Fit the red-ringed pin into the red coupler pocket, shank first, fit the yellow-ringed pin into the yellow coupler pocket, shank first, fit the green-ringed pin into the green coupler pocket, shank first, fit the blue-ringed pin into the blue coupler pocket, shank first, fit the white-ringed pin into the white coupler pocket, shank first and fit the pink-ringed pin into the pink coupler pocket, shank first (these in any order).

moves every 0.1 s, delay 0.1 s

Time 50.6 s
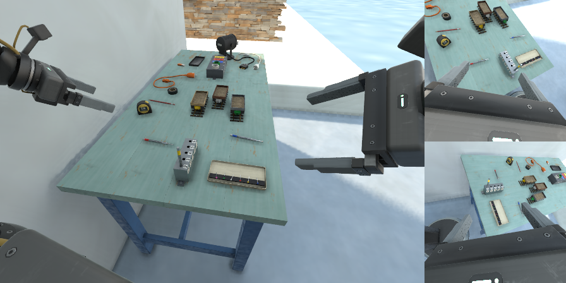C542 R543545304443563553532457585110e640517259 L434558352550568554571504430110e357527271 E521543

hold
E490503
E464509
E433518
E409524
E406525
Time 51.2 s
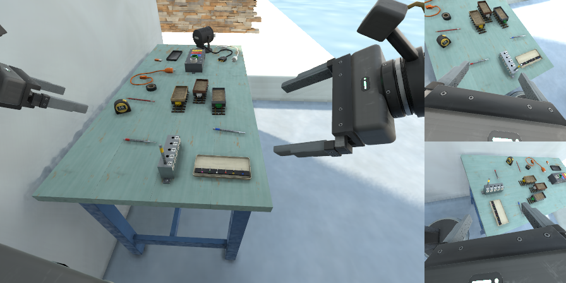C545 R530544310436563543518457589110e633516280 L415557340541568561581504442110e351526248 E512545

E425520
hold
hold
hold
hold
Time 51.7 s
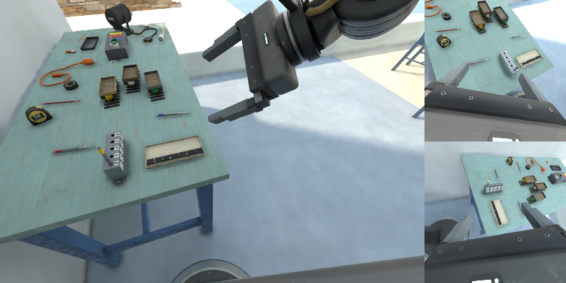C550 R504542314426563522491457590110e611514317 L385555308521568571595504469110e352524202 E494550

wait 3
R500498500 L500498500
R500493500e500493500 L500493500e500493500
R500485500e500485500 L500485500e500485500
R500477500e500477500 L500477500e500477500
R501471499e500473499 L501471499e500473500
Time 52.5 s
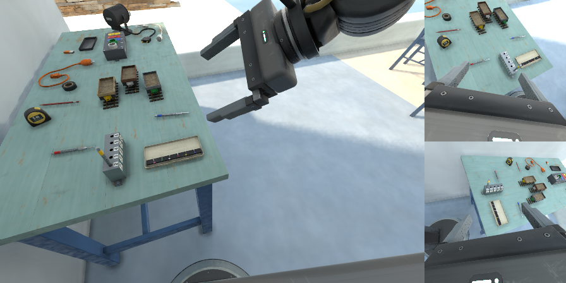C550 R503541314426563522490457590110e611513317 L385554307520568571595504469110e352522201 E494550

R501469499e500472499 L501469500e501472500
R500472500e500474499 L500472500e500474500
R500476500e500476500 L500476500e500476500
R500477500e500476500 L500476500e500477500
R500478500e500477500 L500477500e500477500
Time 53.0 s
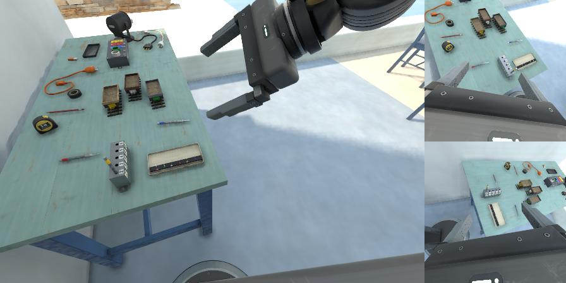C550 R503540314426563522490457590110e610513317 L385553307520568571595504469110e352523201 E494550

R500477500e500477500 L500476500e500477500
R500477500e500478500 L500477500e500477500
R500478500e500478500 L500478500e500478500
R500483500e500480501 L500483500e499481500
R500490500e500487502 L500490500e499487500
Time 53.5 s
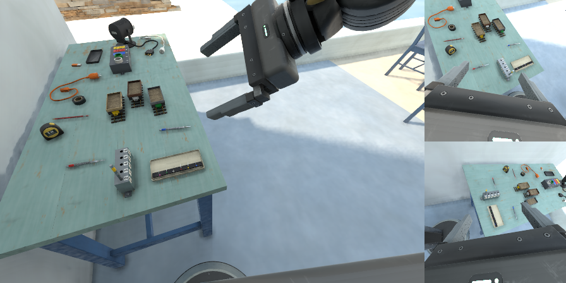C550 R503540314426563522490457590110e610512317 L385553307520568571595504469110e352521201 E494550

hold
hold
hold
hold
hold
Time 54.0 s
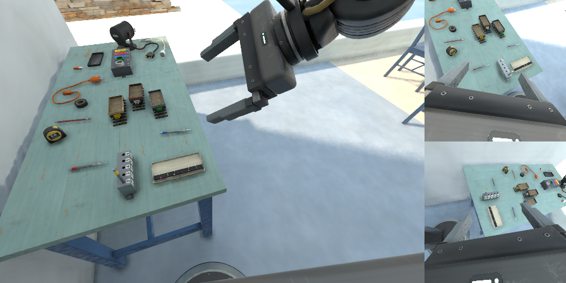C550 R503542314426563522490457590110e610514318 L385555307520568571595504469110e352524201 E494550

B500500499
B500500495
B500500488
B500500479
L502499501 B500500470
R502500500 B500500462
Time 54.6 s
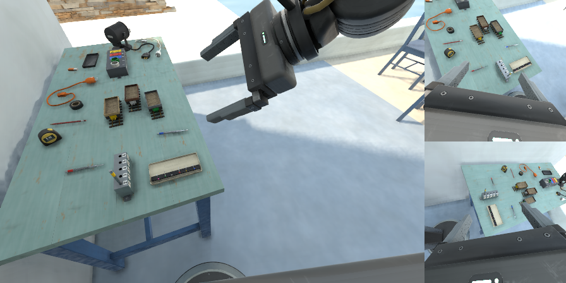C550 R503542314426563522490457590110e611514318 L385555307520568571595504469110e352524201 E494550

B500500455
B500500448
R501499500 B500500442
B500500436
L501500501 B500500430
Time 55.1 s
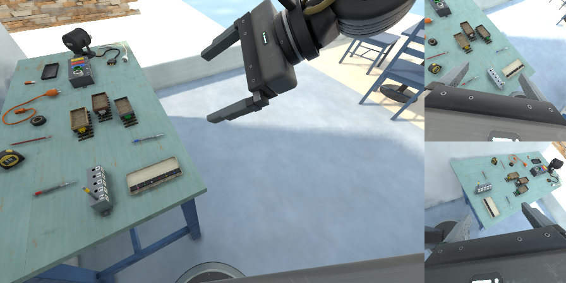C550 R503542314426563522490457590110e611514318 L385555308520568571595504469110e352523201 E494550

R501500500 B500500425
B500500421
L501499500 B500500417
B500500415
R501500499 B500500412
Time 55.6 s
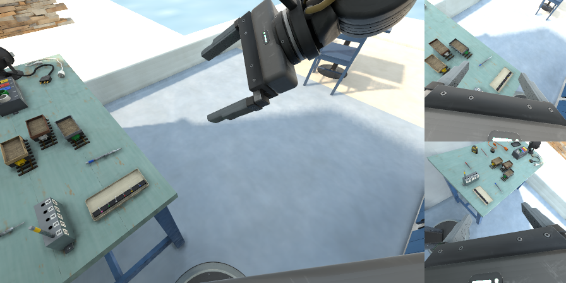C550 R503542314426563522490457590110e611514317 L385555308520568571595504469110e352523202 E494550

B500500412
B500500411
B500500411
B500500411
B500500415
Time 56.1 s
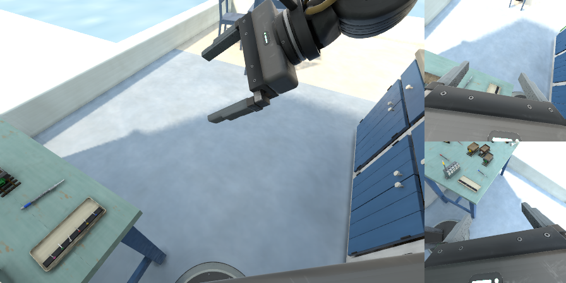C550 R503542314426563522490457590110e614514314 L385555308520568571595504469110e352523207 E494550

B500500418
B500500421
B500500425
B500500429
B500500435
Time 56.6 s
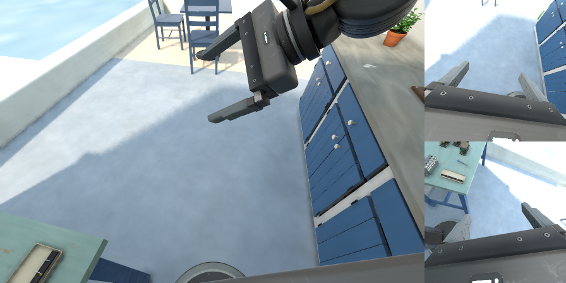C550 R503542314426563522490457590110e611514317 L385555308520568571595504469110e352523202 E494550

B500500442
L499500499 B500500449
B500500455
R499499500 B500500462
B500500470
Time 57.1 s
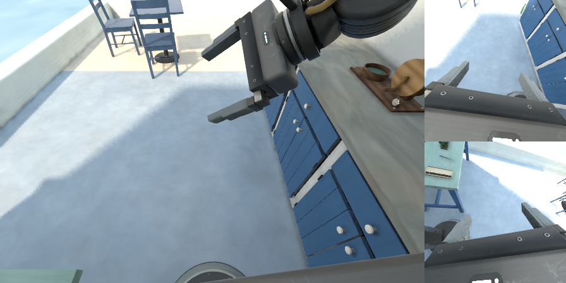C550 R503542314426563522490457590110e611514317 L385555308520568571595504469110e352523201 E494550

R499500500 B500500478
L499500499 B500500487
R498500499 L499500498
B503500503
B508500509
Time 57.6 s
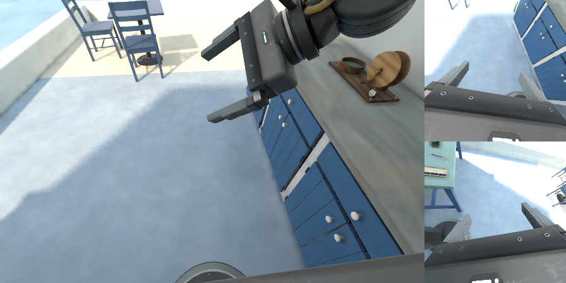C550 R503542314426563522490457590110e610514317 L385555308520568571595504469110e352524201 E494550

R500500501 B514500516
B520500522
L499501503 B526501528
B532501534
B537501540
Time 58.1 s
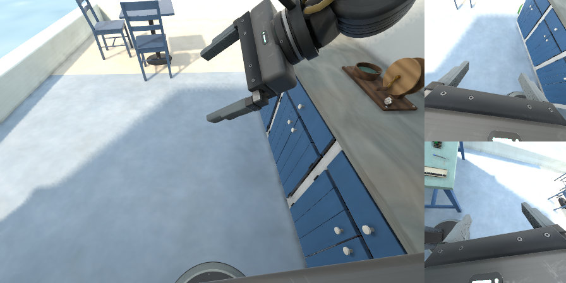C550 R503542314426563522490457590110e610514318 L385554307520568571595504469110e352524201 E494550

R498500501 L499501500 B542502544
B547502551
L499500500 B552503555
B556503559
B560504564
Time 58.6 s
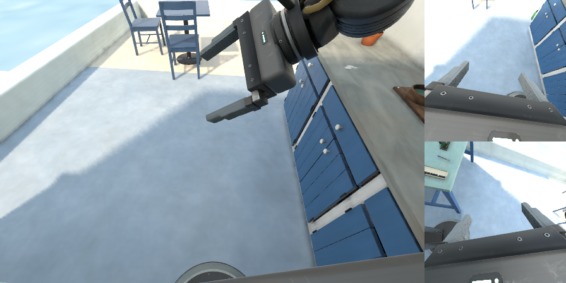C550 R503542315426563522490457590110e610514318 L384554307520568571595504469110e352524201 E494550

B564504567
B566504570
B570505574
B572505578
R498500500 L498501500 B574506579
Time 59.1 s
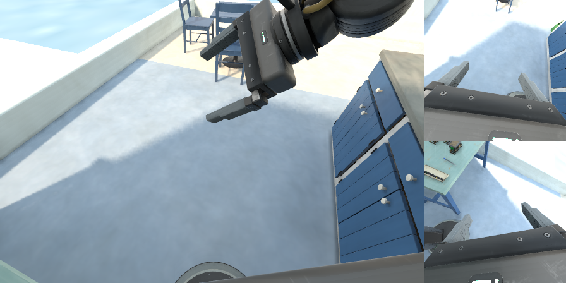C550 R503542314426563522490457590110e606514325 L384554307520568571595504469110e352524200 E494550

B576506580
R498500499 B579506582
B579506582
B578506583
B579507585
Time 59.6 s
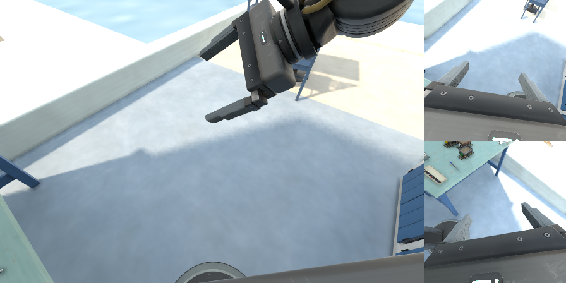C550 R503542314426563522490457590110e610514318 L384555307520568571595504469110e352524200 E494550

B578506582
B578506582
B577506580
B575506580
B572506576
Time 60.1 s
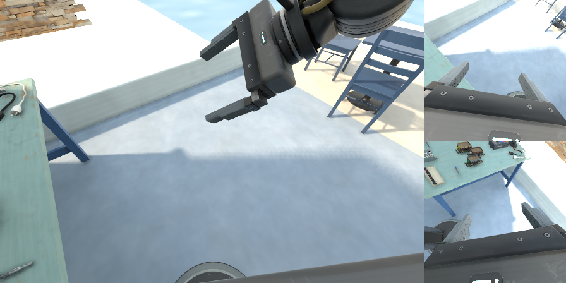C550 R503542314426563522490457590110e610514318 L384555307520568571595504469110e352524200 E494550

B570506573
B568505570
B563505565
L500500500 B559504562
B555504558
